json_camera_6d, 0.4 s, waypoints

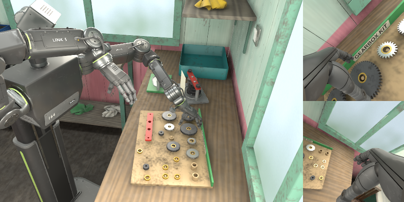R -102 -21 840, -1 82 57, 89 27 -37, 81, tips 13 -10 103, 18 89 104, 3 90 105, -11 90 102, -24 88 86. L 196 121 1266, 0 82 58, -99 -10 14, 81, tips 13 11 103, 20 -89 104, 5 -89 105, -8 -34 55, -18 -32 50. Base. Camera 883, 0 -82 -57
{"right": {"position": [-0.102, -0.021, 0.840], "rotation": [0.462, -0.507, 0.728, 0.887, 0.270, -0.374], "gripper": 0.081, "thumb": [0.013, -0.010, 0.103], "index": [0.018, 0.089, 0.104], "middle": [0.003, 0.090, 0.105], "ring": [-0.011, 0.090, 0.102], "little": [-0.024, 0.088, 0.086]}, "left": {"position": [0.196, 0.121, 1.266], "rotation": [-0.171, 0.570, -0.804, -0.985, -0.101, 0.138], "gripper": 0.081, "thumb": [0.013, 0.011, 0.103], "index": [0.020, -0.089, 0.104], "middle": [0.005, -0.089, 0.105], "ring": [-0.008, -0.034, 0.055], "little": [-0.018, -0.032, 0.050]}, "base": [0.000, 0.000, 0.000]}

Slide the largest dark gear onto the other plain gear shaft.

{"right": {"position": [-0.102, -0.021, 0.840], "rotation": [0.462, -0.507, 0.728, 0.887, 0.270, -0.375], "gripper": 0.081, "thumb": [0.013, -0.010, 0.103], "index": [0.018, 0.089, 0.104], "middle": [0.003, 0.090, 0.105], "ring": [-0.011, 0.090, 0.102], "little": [-0.024, 0.088, 0.086]}, "left": {"position": [0.194, 0.143, 1.283], "rotation": [-0.170, 0.570, -0.804, -0.985, -0.101, 0.137], "gripper": 0.081, "thumb": [0.013, 0.011, 0.103], "index": [0.020, -0.090, 0.104], "middle": [0.005, -0.090, 0.105], "ring": [-0.008, -0.034, 0.056], "little": [-0.018, -0.033, 0.049]}, "base": [0.000, 0.000, 0.000]}
